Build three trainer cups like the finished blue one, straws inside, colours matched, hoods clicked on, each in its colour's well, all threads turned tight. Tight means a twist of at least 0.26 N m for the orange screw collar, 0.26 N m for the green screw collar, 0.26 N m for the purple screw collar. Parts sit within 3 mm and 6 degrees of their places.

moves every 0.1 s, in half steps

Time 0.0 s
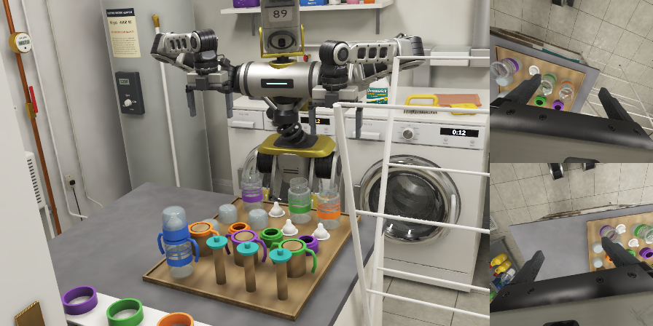C521 R468602608501600500592500461110e431558669 L553611571500600500592500461110e611567613

hold
R500496500 L500496500
R500484500e500484500 L500484500e500484500
R500466500e500466500 L500466500e500466500
R500452500e500456500 L500452500e500456500
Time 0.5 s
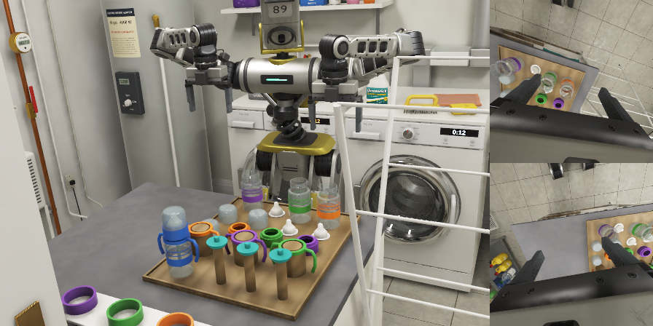C521 R468597608501600500592500461110e431555669 L553606571500600500592500461110e611563613

R500446500e502454501 L500446500e497454501
R500452500e502456501 L500452500e498456499
R500458500e500458500 L500458500e500458500
R500460500e500458500 L500462500e500458500
R500460500e500458500 L500460500e500458500
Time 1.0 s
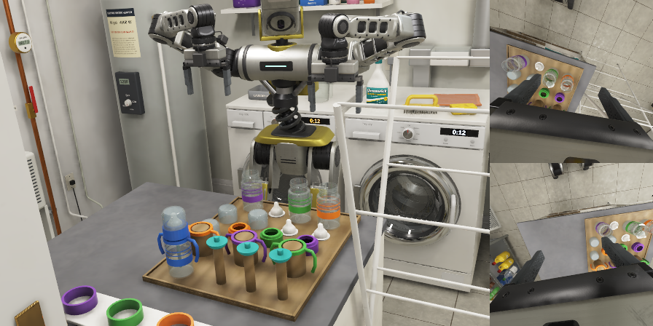C521 R468584608500600500592500461110e431543669 L553594571500600500592500461110e611551613

R500460500e500458500 L500458500e500460500
R500466500e498462499 L500466500e503462499
R500480500e496472499 L500480500e503470499
hold
hold
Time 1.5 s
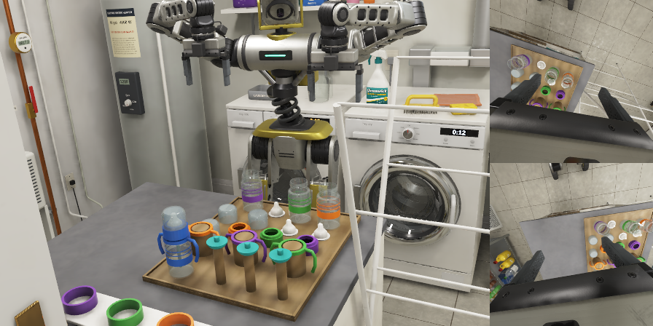C521 R468579608501600500592499461110e431534669 L553588571500600500592500461110e611543612

hold
hold
hold
R484512505 L484510518512484495500
R465528512 L465524539528464492500
R440544517 L442536559543448490500
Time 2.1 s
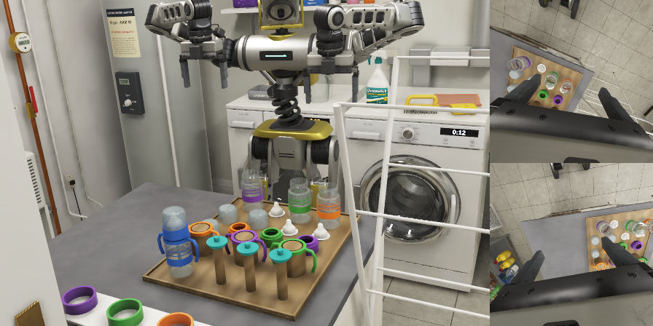C521 R465581609500600500592500461110e428536671 L550590575502599510596501473110e607543611

R426554521 L428542572554436494500
R420560523 L419544578561428500500e462526476
R417564525e453532544 L415544578560426508500e485534481
R421562526 L409542577558426516500e512548487
R430554524 L409540572557426526500e535556494
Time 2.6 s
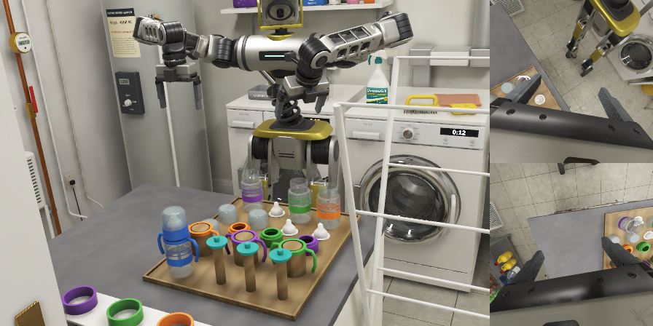C521 R443597615501600500592499461110e414545681 L528602595478581555593500537110e600551604

R445542516 L406538567552426535500e551562503
R461528511 L405536563548426540500e560570510
R481516507 L406534561542426548500e558582514
R493504502 L412532554535428551500e552592516
L436524537523442541500e531582516
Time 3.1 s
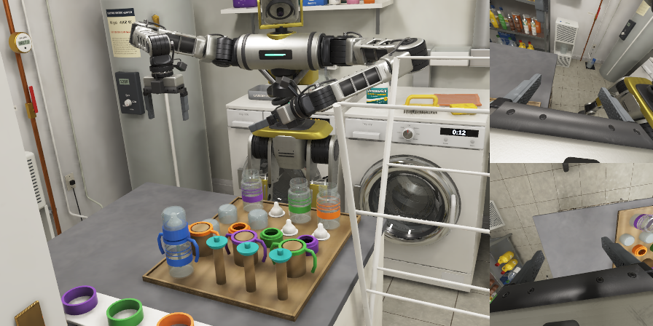C521 R435604618500600500592499461110e410549686 L502612612419536546549500587110e613570607

L457518522512460529500e521568513
L467510517505468525500
L469512518506472523500
L470512516506472523500
L472512516504474522500
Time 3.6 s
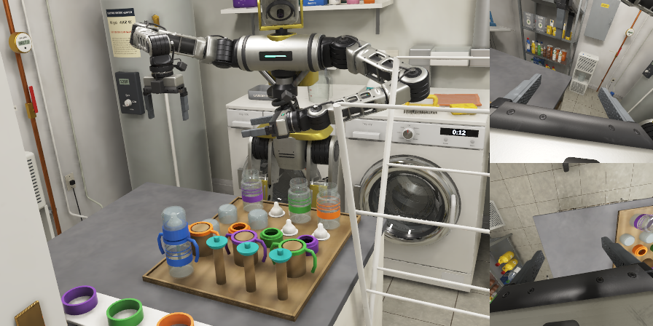C521 R434604618500600500592500461110e410549686 L492616618403512520520500598110e616592611

L474512517502474521500
L479510512503478518500
L490508505501486509500
hold
hold
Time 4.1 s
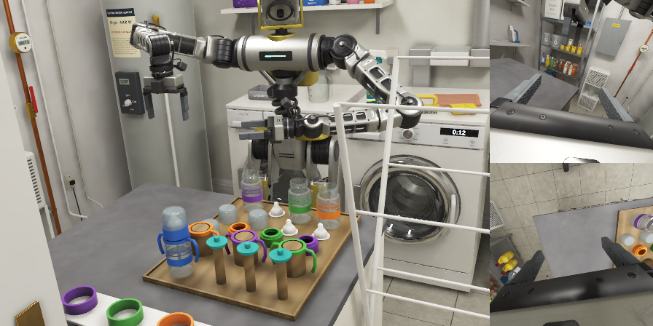C521 R434604618500600500592500461110e410549686 L488618620400500504504501600110e615612621

hold
B507500502
B520500507
B536500512
R498504493502500501500 B548501516
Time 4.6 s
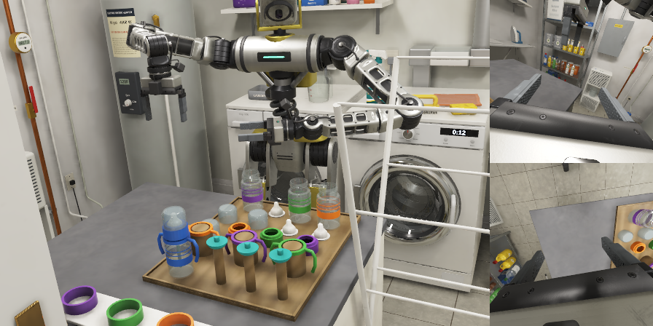C521 R433604610500600500593500463110e408549677 L487618613400500502502501600110e613612615

B554501517
B552501517
B543500514
B529500510
B513500505
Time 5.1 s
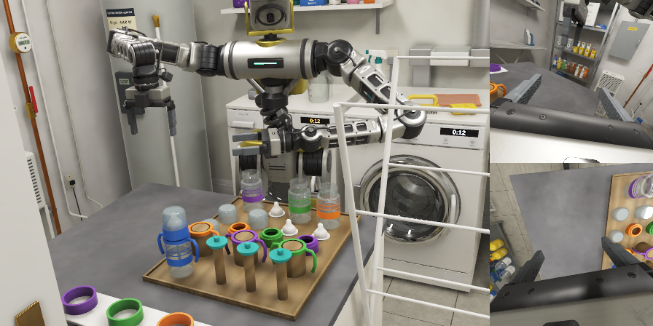C521 R429605580500600501595500468110e401549647 L483618586400500497497500600110e609612597

B502500506
B498500514
B498500527
R503500497 B500500539
B501500549
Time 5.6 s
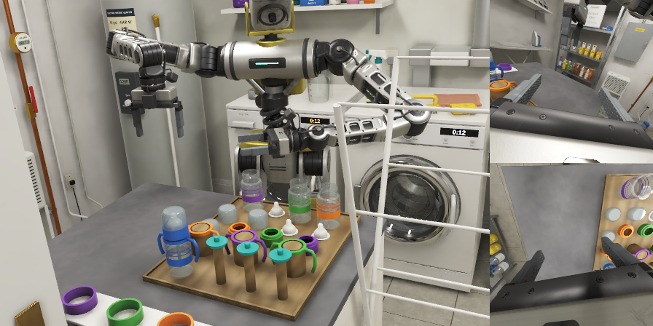C521 R435604576500600500597500474110e403549638 L488618585400500491491500600110e615612604

B501500557
L502500501 B500500565
B500500571
R503500499 B500500576
B500500578
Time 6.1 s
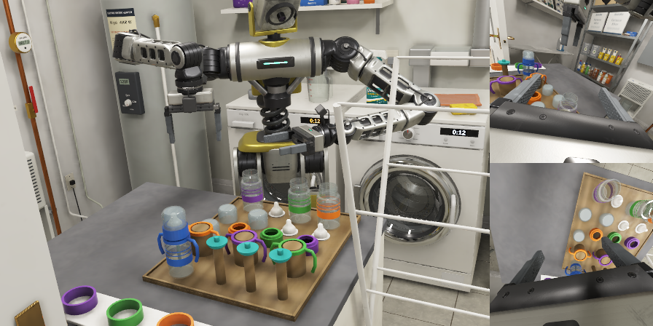C521 R465604557500600500600500500110e416549610 L513618579406500465465500594110e630612630

L501500498 B500500578
B500500577
B500500574
B500500568
B500500561
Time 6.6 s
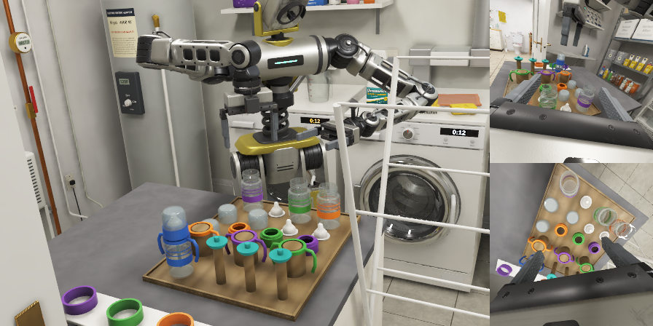C521 R500604546500600500596500528110e439549583 L540618581420500440440500580110e638612662

R497500501 B500500553
B500500544
R498500499 L498500499 B500500534
B500500522
R498500499 L498500499 B500500510
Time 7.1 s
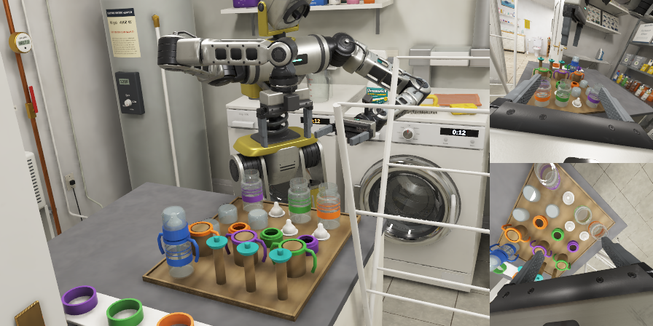C521 R519604545500600500591500542110e453549572 L554618585430500429429500570110e638612680

R496500499 L496500499
hold
L500500500
hold
hold
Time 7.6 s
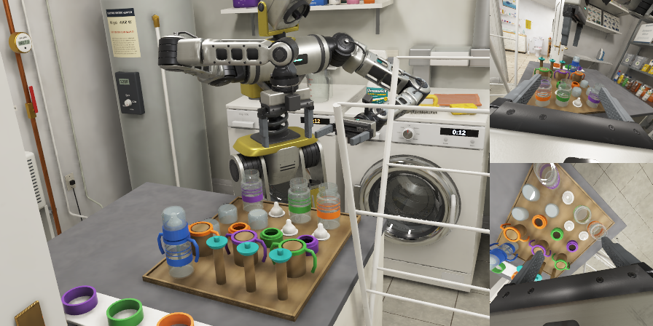C521 R519604544500600500590500543110e453549572 L554618585430500429429500570110e638612680

hold
R488516486500518500497
R476532470500538500490
R462552453500558500500
R453564442500574500493
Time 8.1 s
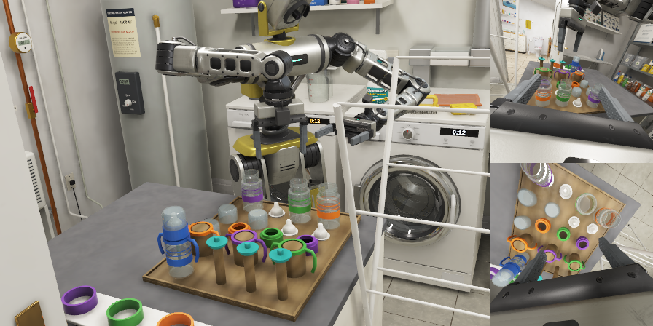C521 R513612537500600500599500511093e451552572 L554618585430500429429500570110e638612680

R447572433500584500500
R444574430498588499494e493528496
R444576430498588499500e500528494
R444576430498588499494e507534490
R447572433498584499500e514534488
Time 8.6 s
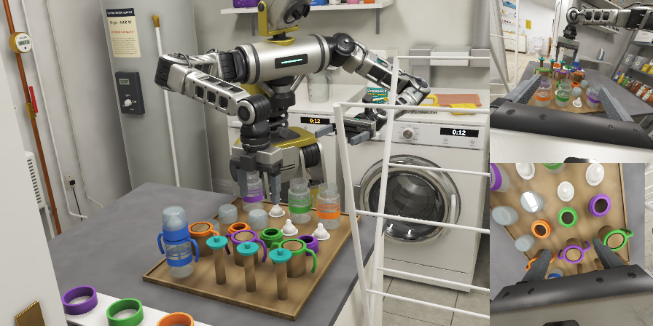C521 R498633518500600500576500435081e450561570 L554618585430500429429500570110e638612680

R452564439498576499497
R464548453498560499500
R474534469500542500500
R488518484500520500500
hold
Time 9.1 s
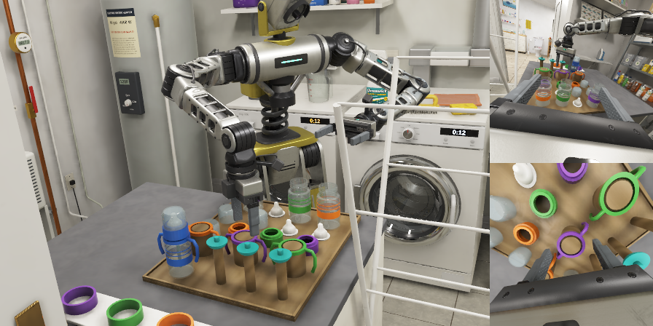C521 R491643509500600501544500410078e454568568 L554618585430500429429500570110e638612680

hold
hold
hold
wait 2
R494514498
R490526499499502502500
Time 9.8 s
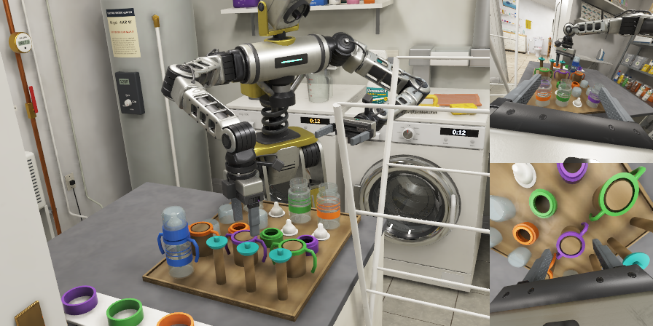C521 R491644509500600500544500410078e454568568 L554618585430500429429500570110e638612680

R490532499
R496530501498500499500
R500520500
R500506500
hold
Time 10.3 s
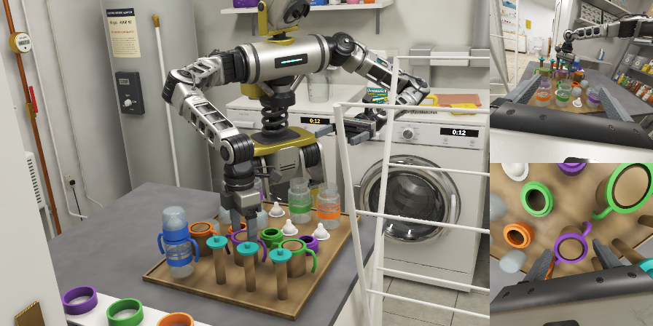C521 R489650509500600499543499410078e454571568 L554618585430500429429500570110e638612680

R500498500500500500460
R500500500500500500460
R500500500500500500460
R500500500500500500490
R500500500500500500490
R500500500500500500490
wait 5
R500478500502500501500
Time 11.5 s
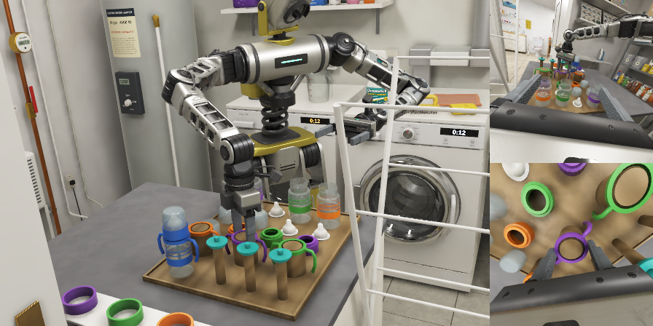C521 R489649509500600499543499410060e454571568 L554618585430500429429500570110e638612680

R501454504
R503438524500498500500
R502436547500494500500
R504452576502490501500
R506476602502486501500e435472534
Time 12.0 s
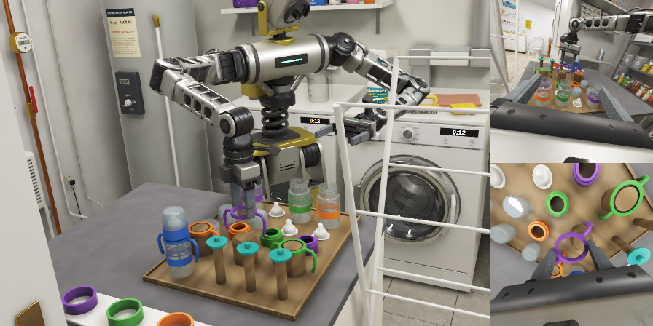C521 R490636519500600500547500412060e445563572 L554618585430500429429500570110e638612680

R507488613502486501500
R508490616503486499500
R509490614503486499500
R509490614502484501500
R509490614502484501500
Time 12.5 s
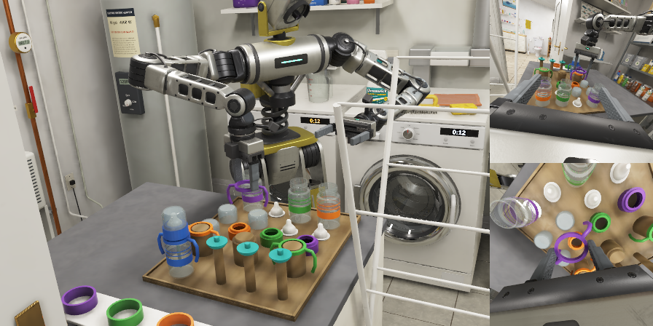C521 R492632549500600500559500419060e430561581 L554618585430500429429500570110e638612680

R507492613502486501500e471498525
R507496605502488501500
R506502594502488501500
R505506573503490499500
R503506551503494499500
